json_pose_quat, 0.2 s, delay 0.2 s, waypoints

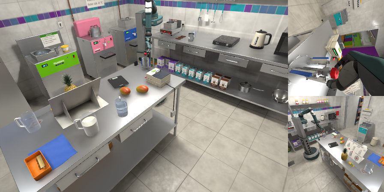R 211 -572 1087, -34 -46 -82, 81 -59 0, 27, tips 15 17 124, 15 76 125, 7 43 73. Base. Camera 1023 -2218 1823, -38 71 -59, 90 43 -5
{"arm": {"position": [0.211, -0.572, 1.087], "rotation": [0.137, 0.851, 0.430, -0.269], "gripper": 0.027, "thumb": [0.015, 0.017, 0.124], "index": [0.015, 0.076, 0.125], "middle": [0.007, 0.043, 0.073]}, "base": [0.000, 0.000, 0.000]}

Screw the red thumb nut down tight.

{"arm": {"position": [0.212, -0.574, 1.091], "rotation": [0.081, 0.906, 0.368, -0.195], "gripper": 0.028, "index": [0.015, 0.077, 0.125], "middle": [0.007, 0.044, 0.073]}}
